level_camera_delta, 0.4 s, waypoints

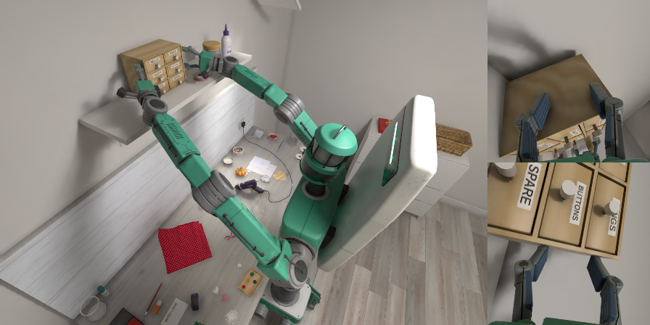R -262 405 1077, -98 -19 -1, 19 -98 -11, 59. L -384 402 872, -47 -19 86, 20 -97 -11, 59. Base. Camera 1386, 2 70 72, 100 -3 0

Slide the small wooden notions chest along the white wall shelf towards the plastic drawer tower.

R493487487501497500498 L510487513500503500499 B500500500
